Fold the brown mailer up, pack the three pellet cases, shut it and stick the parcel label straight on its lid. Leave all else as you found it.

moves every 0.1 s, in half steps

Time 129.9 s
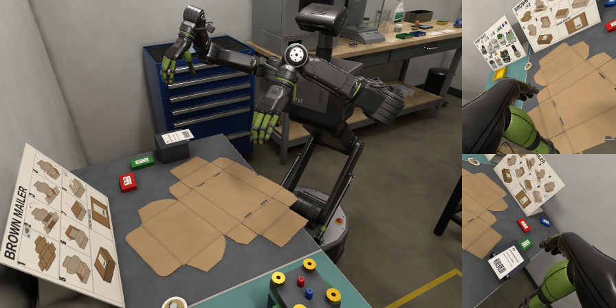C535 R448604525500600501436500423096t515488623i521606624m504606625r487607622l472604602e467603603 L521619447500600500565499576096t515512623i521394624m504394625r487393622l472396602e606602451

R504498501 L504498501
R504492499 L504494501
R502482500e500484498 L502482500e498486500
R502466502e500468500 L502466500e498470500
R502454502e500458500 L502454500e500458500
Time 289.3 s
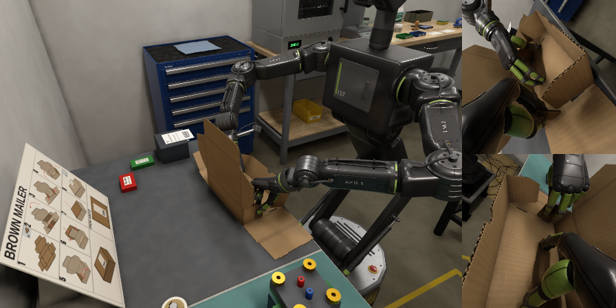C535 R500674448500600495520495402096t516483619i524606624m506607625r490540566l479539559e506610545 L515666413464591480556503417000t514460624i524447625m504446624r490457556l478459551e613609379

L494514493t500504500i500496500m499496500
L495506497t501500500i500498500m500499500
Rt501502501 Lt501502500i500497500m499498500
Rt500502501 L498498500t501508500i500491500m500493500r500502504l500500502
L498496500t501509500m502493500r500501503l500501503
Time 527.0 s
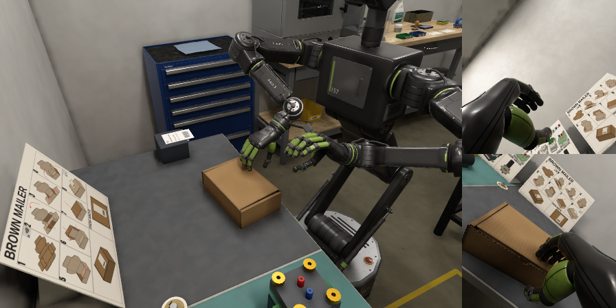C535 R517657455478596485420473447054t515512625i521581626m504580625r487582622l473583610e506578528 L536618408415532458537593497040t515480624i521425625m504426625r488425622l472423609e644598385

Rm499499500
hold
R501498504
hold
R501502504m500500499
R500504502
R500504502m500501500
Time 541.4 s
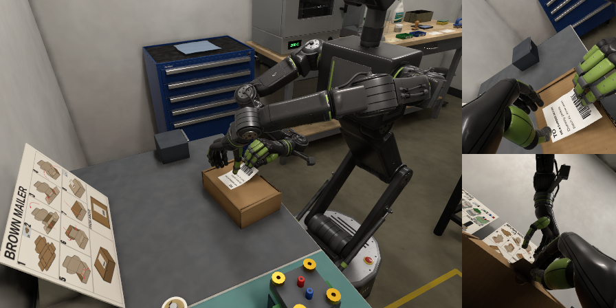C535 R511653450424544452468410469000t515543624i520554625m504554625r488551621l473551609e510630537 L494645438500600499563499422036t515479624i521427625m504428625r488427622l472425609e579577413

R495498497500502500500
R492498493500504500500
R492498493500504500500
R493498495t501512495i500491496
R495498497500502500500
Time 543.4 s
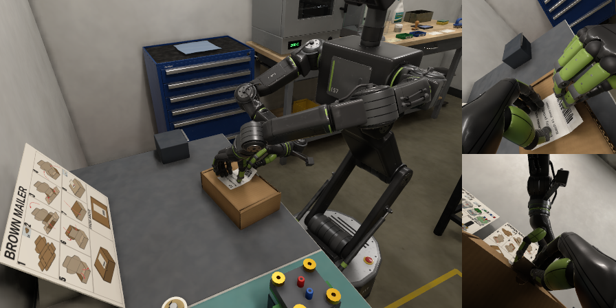C535 R510654449424544452468411469000t515543624i521554625m504553625r488552621l473551609e510630538 L497656441500600500564500423036t515479624i521429625m504428625r488427622l472425609e580583410

hold
L502512498t500500501
L499516496i500497501
L494516493i499496501
L490516492
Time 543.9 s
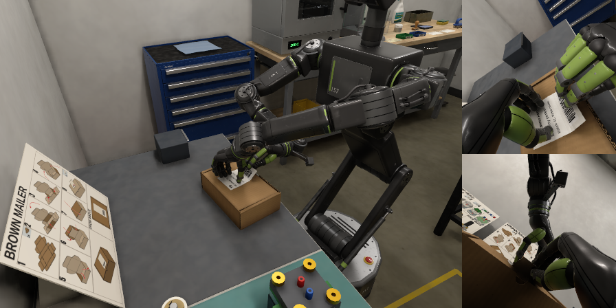C535 R510654449424544452468411469000t515543624i521554625m504553625r488552621l473551609e510630538 L496656441500600500564500423036t518479625i521429625m504428625r488427622l472425609e579583411

L487518488
L487516486t496499499
L487516486t495499499
L487516486498498500500t494499499
L487516484498498500500
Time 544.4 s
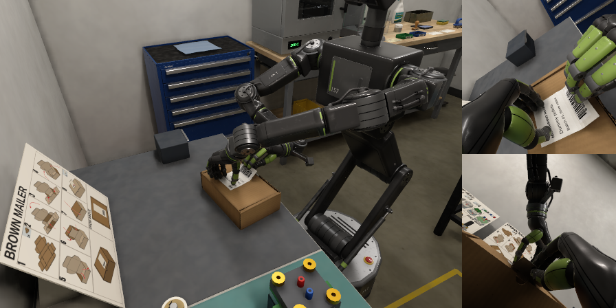C535 R510654449424544452468411469000t516543624i521554625m504553625r488552621l473551609e510630538 L492656438500600501564500423035t515478624i521428625m504428625r488427622l472425609e577586414

L488516484
L494516489m500499501
Lt497501501
Lm499499501
Lm499498501
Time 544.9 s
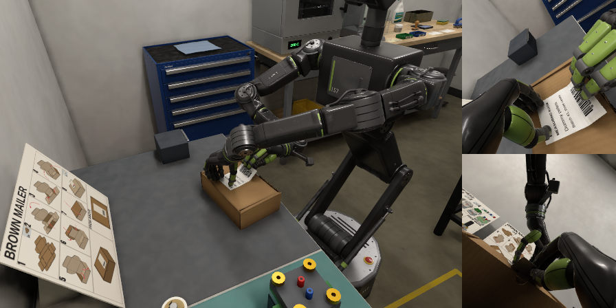C535 R510654449424544452468411469000t516543624i521554625m504553625r488552621l473551609e510630538 L491656437500600500564500423035t515477624i521427626m504428625r488427622l472425609e575588415

Rt500509497i500493498m500497499r500499499 Lt497502500i499498500
Rt500503499i500498499m500499499r500499500
R504494501t500499500i500501500m500501500r500501500l500501500 Lt497503500
R504492501t500497500i500503500m500503500r500504500l500504500
Rt500501499i500501500m500501500r500501500l500501500 Lt496503500
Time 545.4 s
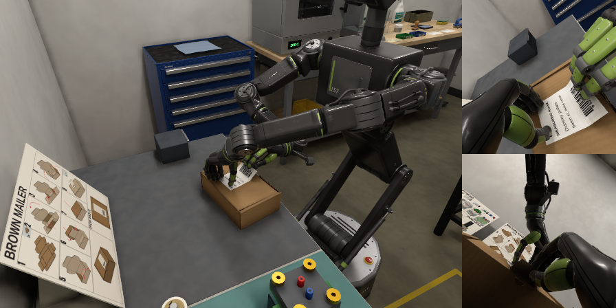C535 R510653449424544452468411469002t515538625i521555625m504555625r488554621l473553609e510630538 L490656437500600500564500423035t515478624i521427625m504429625r488427622l472425609e575588415

R503494504t500500499i500502500m500502500r500502500l500502500 Lm500497501
Rt500497499i500506500m500506500r500506500l500506500
R505494503t499494499m500507500r500508500l500511500
Rt499494499r500507501
R507494505t499496499i500503501m500503500r500504501l500507500 Lt497503500i500499500
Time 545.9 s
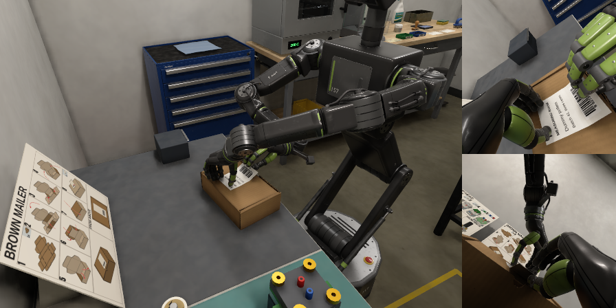C535 R510652450424544452468411469018t516529624i521561625m504562625r488562621l473563609e510630538 L490656437500600500564500423035t515478624i521427625m504428625r488427622l472425609e575588415

R510496508m500502500r500503501 Lt497504501
R514496509t498501499r500502500 Li500499501
R519496510e504512507 Lm500496502
R526494515t497503499e509524514 Lt495504501i500500501
R534494524t497504499e512532520
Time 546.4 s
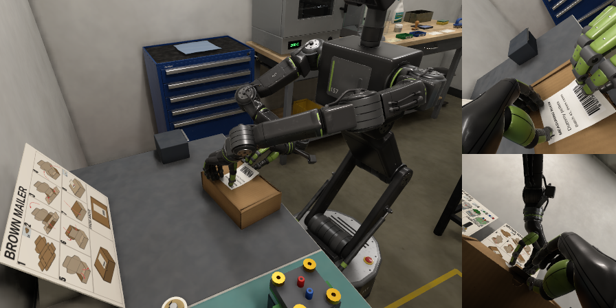C535 R513652451424544452468410469021t516527625i521563626m504563625r488564622l473566609e511632539 L490656437500600500564500423038t516480625i521428626m504427626r488427622l472425609e575587415

R540494526t497505499e517536523 Lt495502500m499498501
R538496525500500500500t499503500e517534521 Li500499500
R517498513e511520514 Lm500499500
Rt502500501
R500500498t501500500
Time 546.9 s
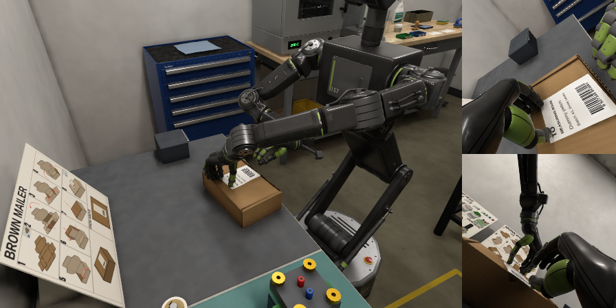C535 R519651456424543452468410469018t515531625i521563626m504563625r488564622l473566609e514639544 L490656437500600500565500424039t514480625i521427626m504426626r488427622l472425609e575588415

Lt497500500m500500499
Li500500499
Lt498500499m500501500
R500500500 Li500501499
R500500498 Lt499499499i501500500m500499500
Lt501492499i500502500m500501500
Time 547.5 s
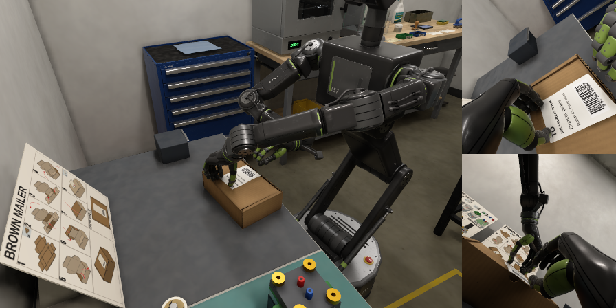C535 R519652455424544452468410469018t515531624i521563626m504563625r488564622l473566609e514639543 L490656437500600500565500424039t514480624i521427625m504427625r488427622l472425609e575588415

Lt502485498i500505500m500502500
Lt502478496i499510499m500505499
Lt502480495i499511498
R500494520t500497500i500503500m500502500r500502500l500502500e499508525 L510516500t500495499i500508499
R497482554e497508562 L522516506t499517504i500498501m500497501
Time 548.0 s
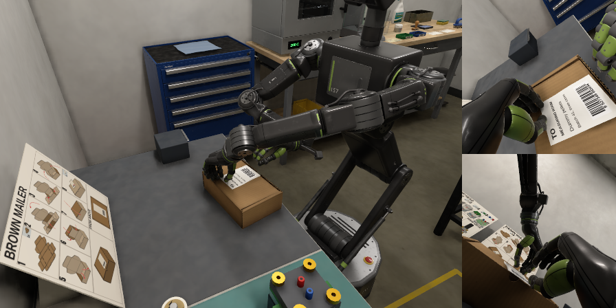C535 R518651457424544452468410469018t515530624i521563626m504564625r488564622l473566609e514640545 L490656437499600501564501424014t516460620i521431624m504431624r488427622l472425609e575588415

R491474573t500497500i500503500m500503500r500503500l500503500e486492579 L531516512
R490480551 L527514511i501494502
L516516507t500512502i501494502m500498501
Lt500512502
R502498500 L502498500500500500500t499512501i501494501
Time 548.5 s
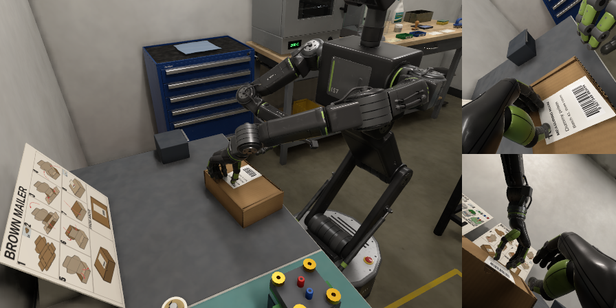C535 R517648467424544452468410469024t515527624i521566626m504567625r487567622l473569609e512638556 L493656438499600500565501424030t516474624i521430625m503428625r488427622l472425609e578585412

Lt499511501i501493501m501499500
hold
L502500502t500499500
Lm500501500
Lt500496500i500498500
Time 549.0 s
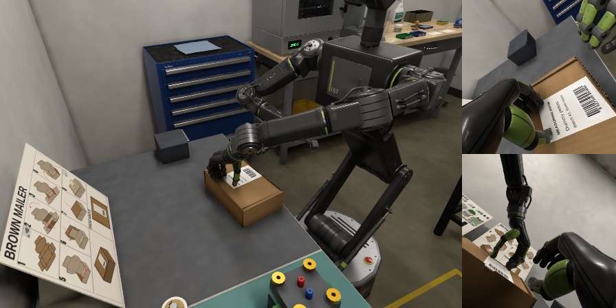C535 R517648467424544452468410469024t515527624i521566626m504567625r487567622l473569609e512638556 L493656438499600500565501424041t515483625i522426626m504427625r488427622l472425609e578585412

R495494515 L511508506500502500500t500496500i500499500
R485486538498500502500t500499500i500501500m500501500r500501500l500501500 L521518512500504498500t500496500
R473478559 L528522519499506496500t502496500
R461472569498500502500t500498500i500502500m500502500r500502500l500502500e484454581 L534522524i500501500
R454470573m500501500e488444588 L536522523t506497500i500501500
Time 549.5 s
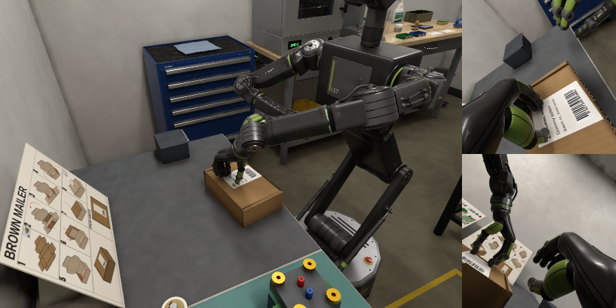C535 R510643480423542452470410470027t514526624i521568626m504568625r487569622l473570609e510632569 L497656441499600500563500423037t511479624i521426625m504428625r488427622l472425609e580583410

R454470573t501498500i500502500m500502500r500502500l500502500e497442595 L535520521t507498500i500502500
R456472573m500501500r500501500e506440597 L535520521t508498500m500499500
R457472570e516438595 L537520519t504500500i501501500
R471478549 L536518517t499501500i502500501
R490488520 L534518517
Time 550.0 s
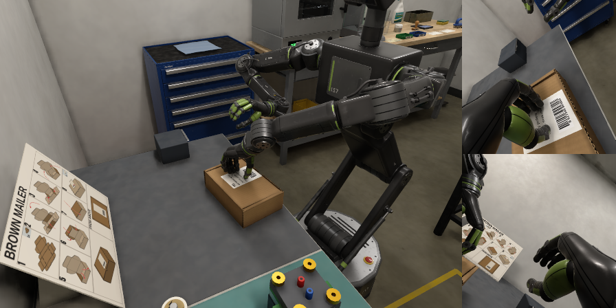C535 R500637497423542452469410470030t515525624i521569626m504569625r487570622l473572609e512617593 L504656446499600500564501423033t514476624i521429625m504428625r488427622l472425609e584579407

L532518516t501503501m500499501
R502500498 L532518516500502498500t501503501
L532518516t502504501
L534518517i501498500
L527518513t505504501
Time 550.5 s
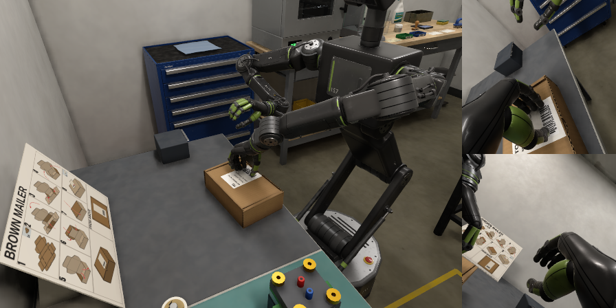C535 R500637497423542452469410470030t515525624i521569626m504569625r487570622l473572609e512617594 L510656450498600500563501423036t511478624i521428625m504427625r488427622l472425609e586575406

L518518507t506503501
Lt507503501
hold
Lt508503501
Lt508502501i500498501
Lt508502501
R502496498 Lt508502501
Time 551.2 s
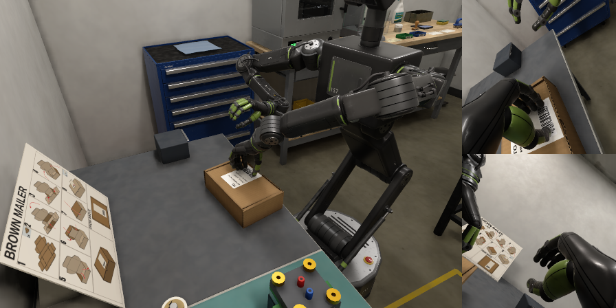C535 R500637497423542452469410470030t515525624i521569626m504569625r487570622l473572609e512617594 L510656450499600499563500422037t515479624i521428626m504428625r488427622l472425609e587575406

hold
Li500498500
R504498499
hold
L513518501
L515516505t504501500
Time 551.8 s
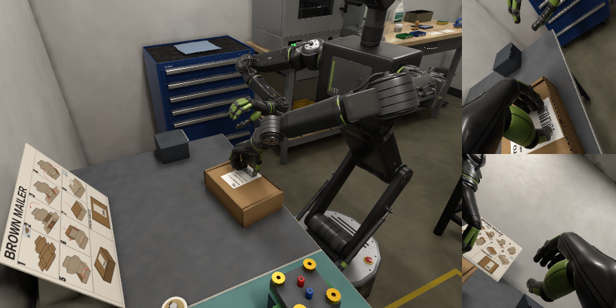C535 R500636497423542452469410470030t515525624i521569626m504569625r487570622l473572609e512617594 L510656450499600499563500422037t516479625i521427625m504427625r488427622l472425609e587574406

L520514508
R502498500 L522514510
L520512508
Lt502500501
L509512502500502498500t501500501i500500501
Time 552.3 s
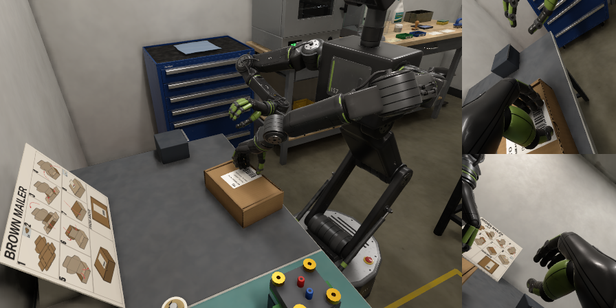C535 R500636497423542452469410470030t515525624i521569626m504569625r487570622l473572609e512617594 L513657452499600500563501423038t518479624i521427625m504428625r488427622l472425609e587573406

hold
Lt500501500i500501500
L508512500t499500500m500500499
hold
L508506498
L506486499t499499500
L507466494t499501500i501499500m500499501r500499500l500499500
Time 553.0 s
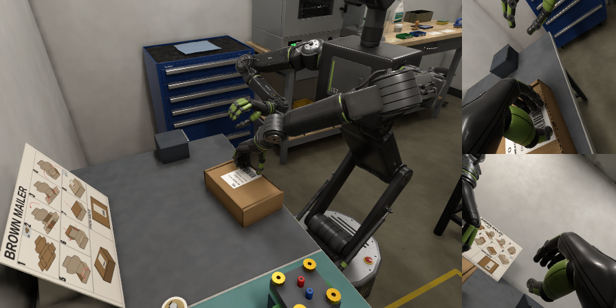C535 R499637497423542452469410470030t515525624i521569626m504569625r487570622l473572609e512617594 L513656452500600499563500422037t516479625i521427626m504427625r488427622l472425609e588572406

L512450481
L525448462t499504500i500497500m500497501r500496500l500497500
L541450440m500497500
L549452422t500505500i500495500m500495500r500495500l501495500
L554454415
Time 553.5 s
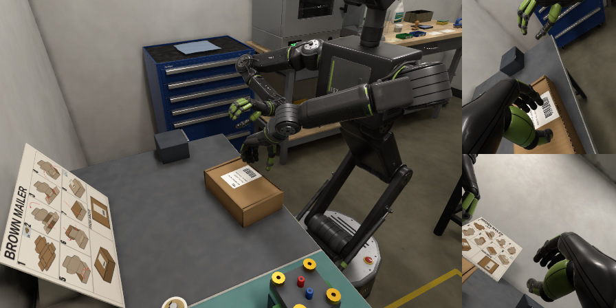C535 R500636497423542452469410470030t515525624i521569626m504569625r487570622l473572609e512617594 L519644442499600500563500422043t515482625i521424626m504424626r488423622l472422609e600567399

L554456417t500505500i500495500m500495500r500495500l500495500
L553456420500500498500
L552456418t500505500i500495500m500495500r500495500l500496500
L552456418l500497500
L546460429l500497500
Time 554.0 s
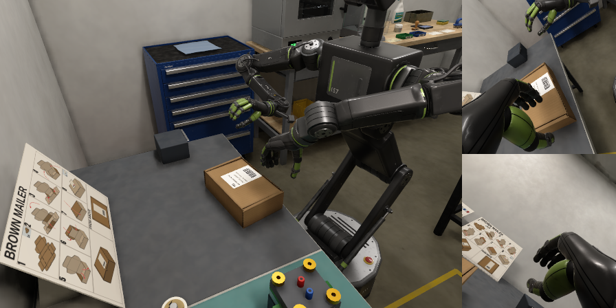C535 R500636497423542452469410470030t515525624i521569626m504569625r487570622l473572609e512617594 L534632418499600500562500422058t515489625i521417626m504417626r488416622l472414609e620566392

L526476460
hold
hold
hold
L502498502
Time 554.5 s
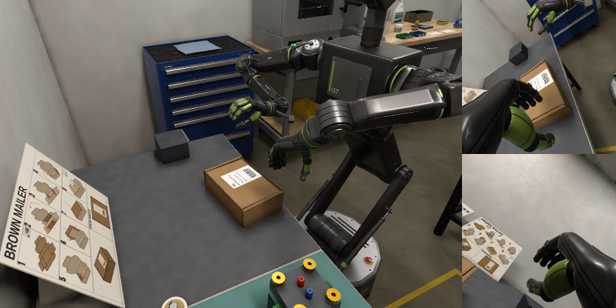C535 R500637496423542452469410470030t515525624i521569626m504569625r487570622l473572609e512617594 L537629412500600500562500422059t515490625i521416626m504416626r488416622l472413609e623566391

hold
L504498499
hold
hold
hold
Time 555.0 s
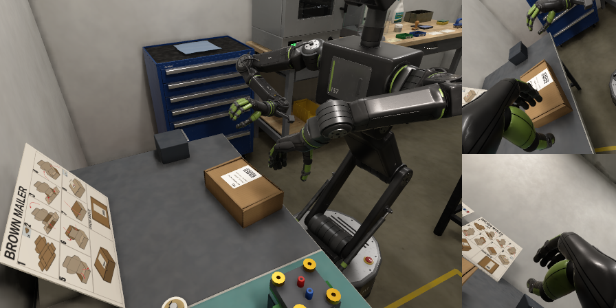C535 R500636496423542452469410470030t515525624i521569626m504569625r487570622l473572609e512617594 L537629412500600500562500422059t515490625i521416626m504416626r488416622l472413609e623566391

hold
hold
hold
hold
hold
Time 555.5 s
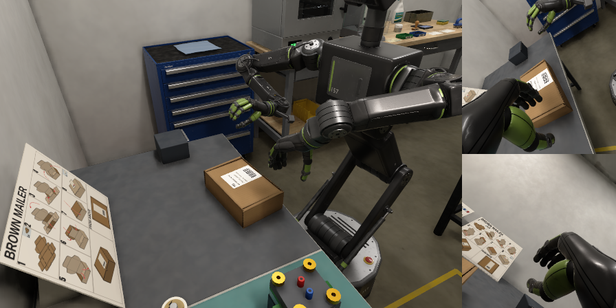C535 R500636496423542452469410470030t515525624i521569626m504569625r487570622l473572609e512617594 L537629412500600500562500422059t515490625i521416626m504416626r488416622l472413609e623566391

done
